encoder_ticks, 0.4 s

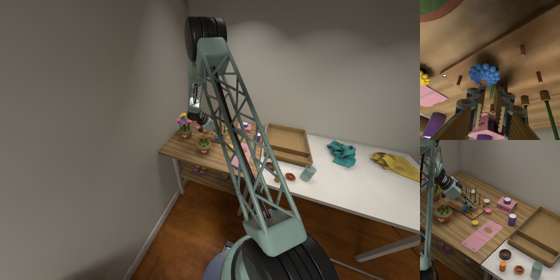R joints 9 52 101 -67 44 -41, 811 -337 40, -2 -65 -76, 100 -3 0, 18. Torso joints 101. Base. Head -28 40. Camera 55 170 740, 68 -36 -64, -47 -88 0
2146,2638,3195,1291,2554,1587,18,101,0,0,2048,1730,2502

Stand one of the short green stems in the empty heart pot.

2146,2637,3195,1292,2552,1586,0,101,0,0,2048,1730,2503
